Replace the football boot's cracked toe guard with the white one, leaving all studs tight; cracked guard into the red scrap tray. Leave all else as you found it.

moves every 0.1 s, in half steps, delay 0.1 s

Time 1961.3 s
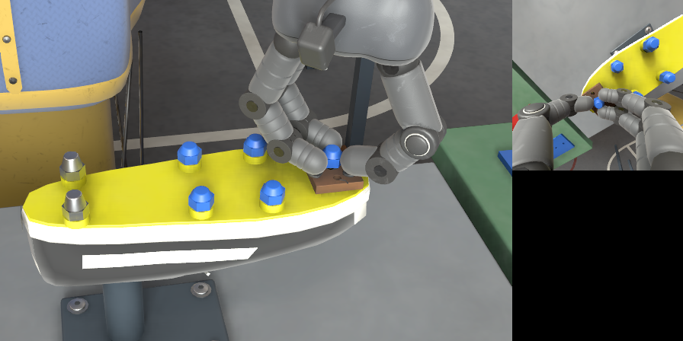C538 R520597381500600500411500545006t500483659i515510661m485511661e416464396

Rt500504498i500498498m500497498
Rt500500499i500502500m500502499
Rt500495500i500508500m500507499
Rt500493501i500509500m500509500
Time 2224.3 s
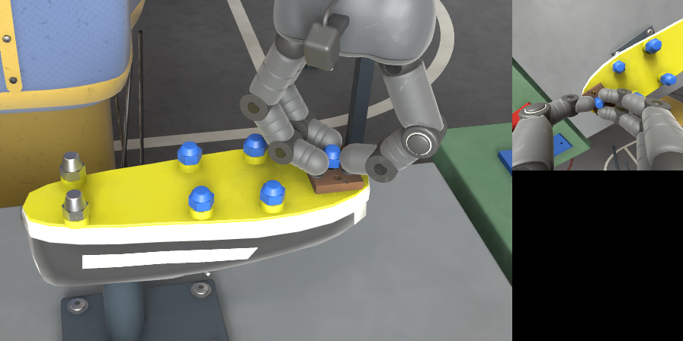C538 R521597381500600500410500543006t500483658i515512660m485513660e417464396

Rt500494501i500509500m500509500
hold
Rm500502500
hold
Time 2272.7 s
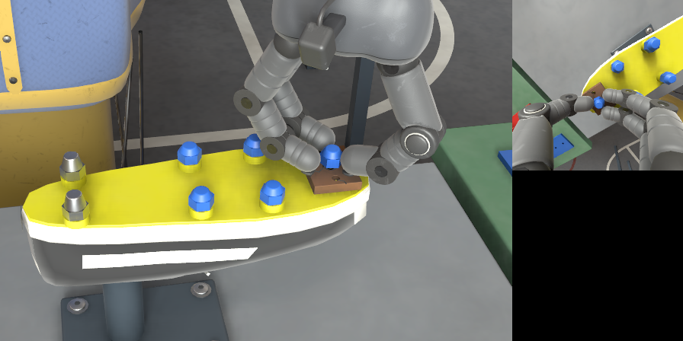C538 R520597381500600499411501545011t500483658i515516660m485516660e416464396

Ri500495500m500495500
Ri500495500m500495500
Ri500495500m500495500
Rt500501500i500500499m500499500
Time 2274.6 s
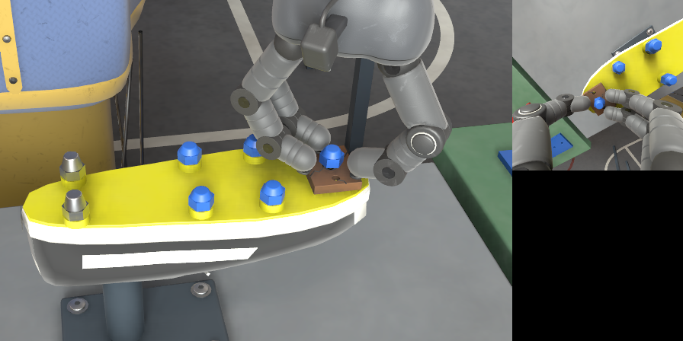C538 R521597381500600500410500544019t500478659i515520660m485520660e416464396

Ri500496500m500495500
Rt500504500i500496500m500495500
Rt500503500i500496500m500495500
Rt500503500i500496500m500495500
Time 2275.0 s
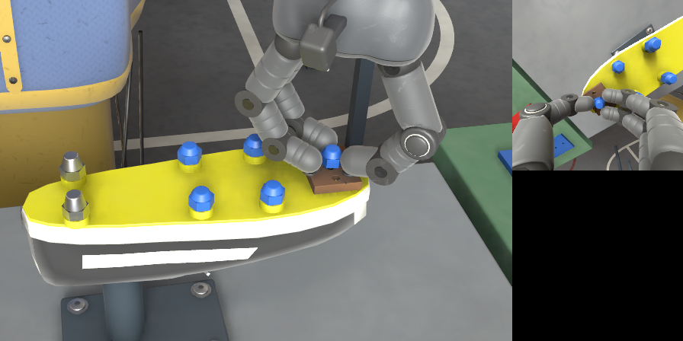C538 R521597381500600500411500545008t500484659i515515660m485514660e416464396

Rt500498499i500496500m500495500
Ri500496500m500495500
R499498504500498500500t500498500i500500501m500495500
R500498503t500502500i500500499m500499499
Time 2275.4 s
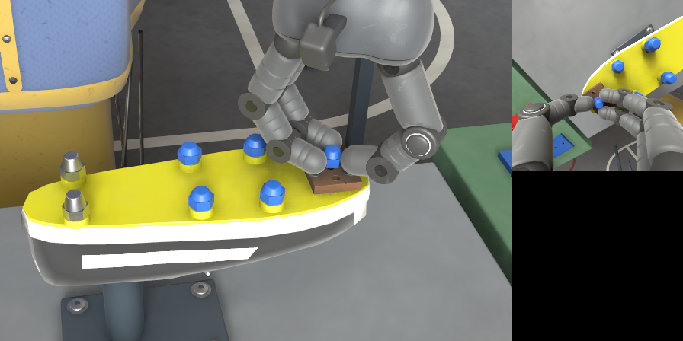C538 R520597381500600500410500544006t500482658i515511660m485510661e416464396

R502498501500498500500t500504499i500499499m500499498
R502498501500498500500t500505498i500498499m500499498
Rt500501499i500500499m500501499
Rt500496500i500505500m500506500
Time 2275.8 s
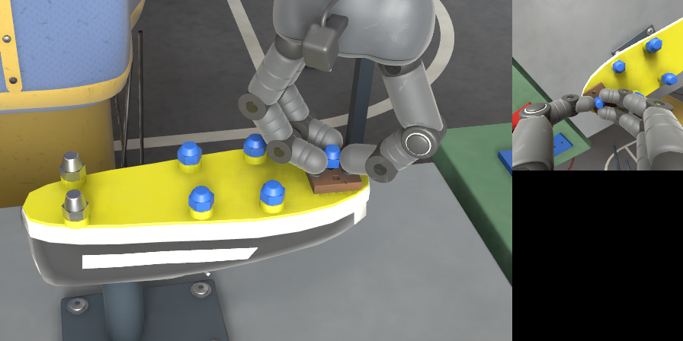C538 R521597381500600500410500543005t500485658i515512660m485511660e416464396

Rt500494500i500508500m500509500
Rt500494500i500508500m500509500
Rm500505500
R499498502
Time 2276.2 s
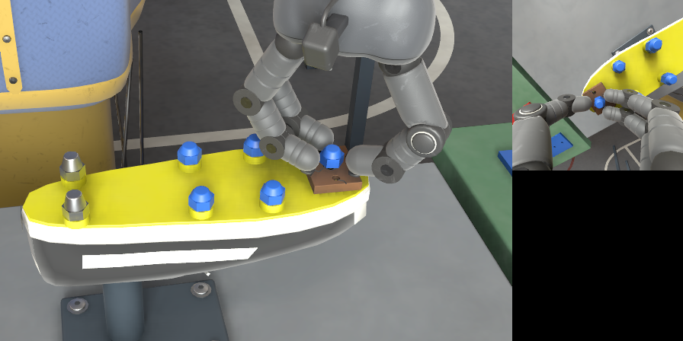C538 R521597381500600500410500543019t500479658i515519660m485520660e416464396

hold
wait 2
R499498502500502500500
Rt500505500i500497500m500496500
R499498502500502500500t500506500i500496500m500495500
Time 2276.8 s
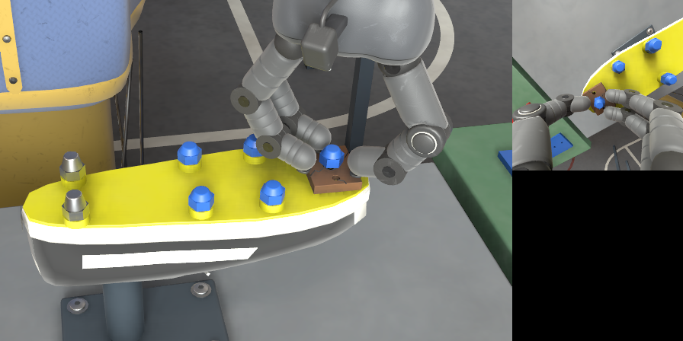C538 R520597381500600500410500544021t500478658i515521659m485521660e416464396

hold
Rt500503500i500496500m500495500
Rt500503500i500496500m500495500
Rt500498500i500496500m500495500
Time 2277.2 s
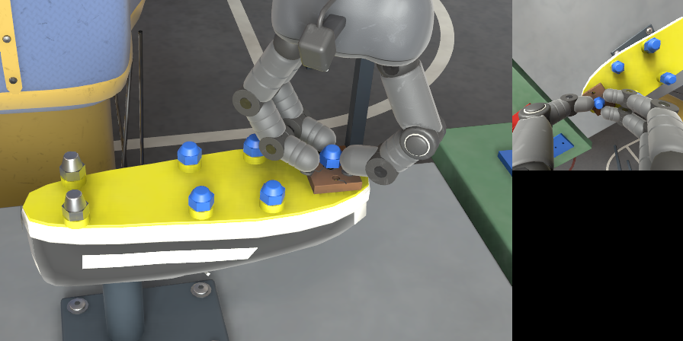C538 R520597381500600500411500545011t500483658i515517659m485516660e416464396

Ri500496500m500495500
Ri500496501m500495500
Ri500496501m500494500
R502498501500498500500i500495500
Rt500502500i500499500m500498499
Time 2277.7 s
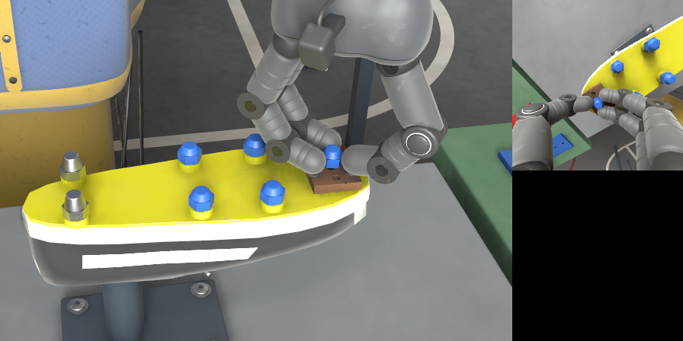C538 R520597381500600500410500545007t500481658i515511660m485510661e416464396

R502498501500498500500i500500499m500498498
Rt500501500i500503499m500501498
Rt500497500i500507499m500506499
Rt500496500i500509500m500510499
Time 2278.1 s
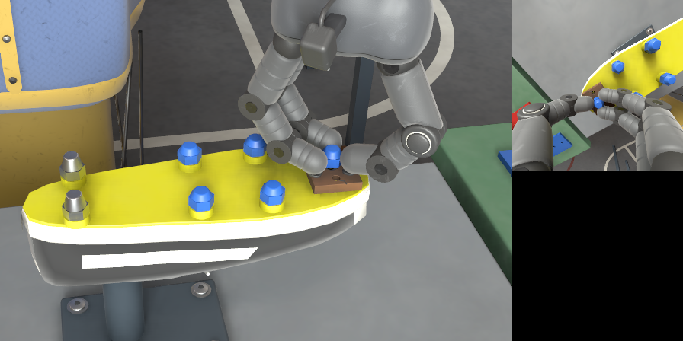C538 R520597381500600500410500543006t500483658i515511660m485510661e416464396

Rt500496500i500508500m500509499
R499498502m500506500
Ri500502500
hold
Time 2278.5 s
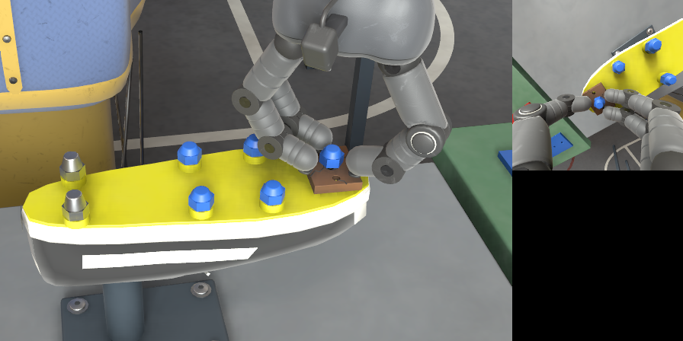C538 R520597381500600500410500543019t500478658i515520660m485520660e416464396

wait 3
R500498503500504500500t500505500i500496500m500496500
Rt500506500i500495500m500495500
Rm500495500
Rt500503500i500495500m500495500
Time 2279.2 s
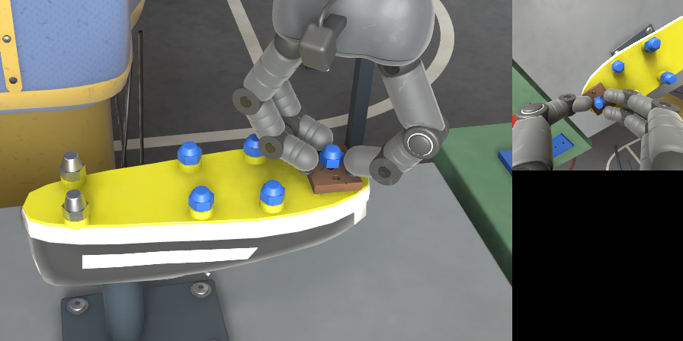C538 R521597381500600500411500545012t500482658i515517660m485517660e416464396

Rt500503500i500495500m500495500
Rt500498500i500495500m500495500
Ri500495500m500495500
Ri500499500m500495500
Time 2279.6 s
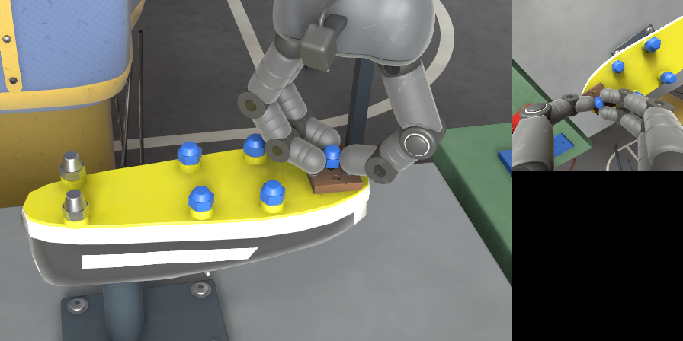C538 R520597381500600500411500545007t500482658i515511660m485512660e416464396

Rt500501500m500499500
R502498501500498500500t500503499i500499499m500499499
R502498501499496502500t500505498i500497498m500498497
Rm500497498
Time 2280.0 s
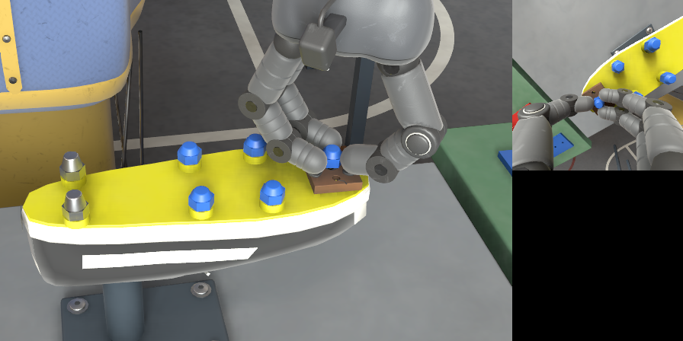C538 R520597381500600500410500544006t500483658i515511660m485511661e416464396

Rt500501499i500500499m500500499
Rt500497500i500506500m500505500
Rt500494501i500509500m500509500
R499498502t500494501i500509501m500509500
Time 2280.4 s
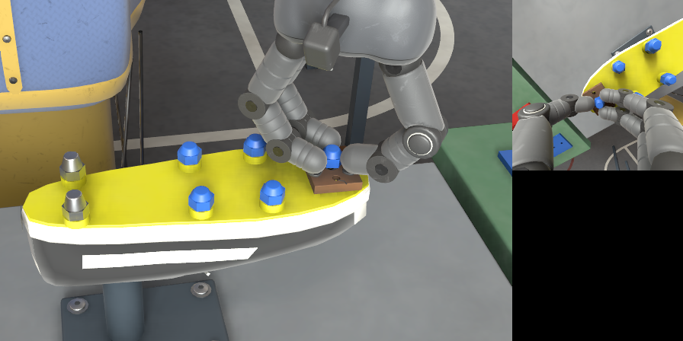C538 R521597381500600500410500543011t500482658i515515660m485515660e417464397

hold
Ri500502500m500502500
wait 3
R500498503
R500498503500502500500t500506500i500496500m500496500
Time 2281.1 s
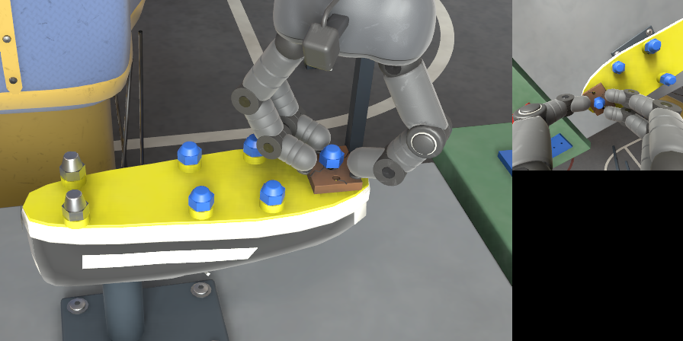C538 R520597381500600500410500543021t500478659i515520660m485521660e417464397

Ri500495500m500495500
R500498503500502500500t500506500m500495500
Rt500504500i500495500m500495500
Rt500503500i500495500m500495500
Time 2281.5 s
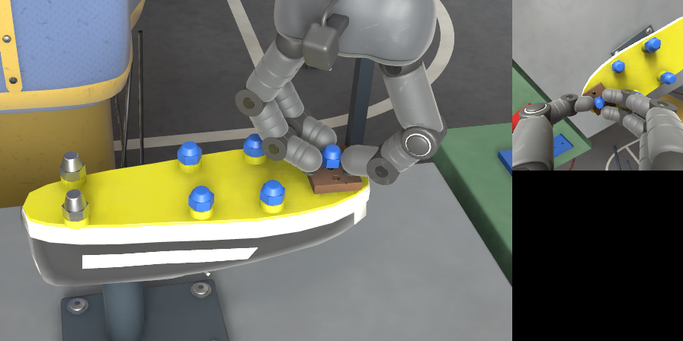C538 R521597381500600500410500545010t500484659i515516660m485516660e417464396

Rt500498500i500495500m500495500
Ri500499500m500495500
Ri500501500m500495500
Rt500501499i500499499m500499499
R500498500500498500500t500503499i500497499m500499499
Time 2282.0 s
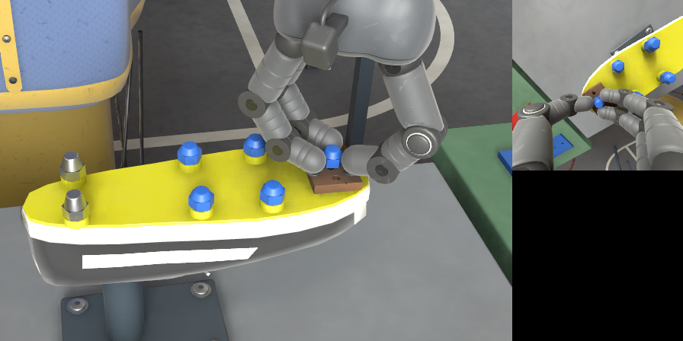C538 R521597381500600500410500545007t500482659i515513660m485510661e417464396

Rt500504498m500498498
R502498501500498500500t500503499m500499499
Rt500500499i500501499m500501499
R499498502t500496500i500506500m500506500
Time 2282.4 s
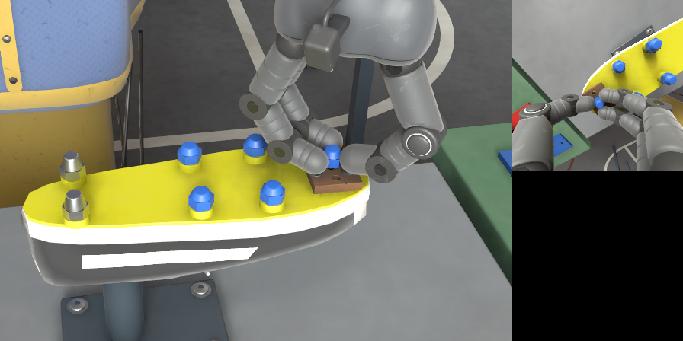C538 R521597381500600500410500543005t500484658i515512660m485512660e417464396

Rt500494500i500508500m500509500
Ri500508501m500508500
hold
Ri500502500
